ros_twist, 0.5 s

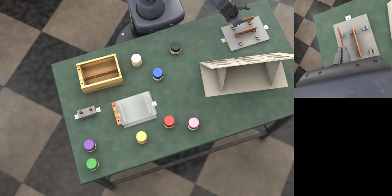R 330 411 72, 0 54 -84, 100 1 0, 3. Base. Camera 1132 -274 1652, -33 6 -94, 30 95 -5

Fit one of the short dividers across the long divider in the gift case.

twist: {linear: {x: 0.001, y: -0.022, z: 0.006}, angular: {x: 0.01, y: 0.02, z: -0.05}}
gripper: {position: 0.000}
cmd_vel: {linear: {x: 0.000, y: 0.000}, angular: {z: 0.000}}
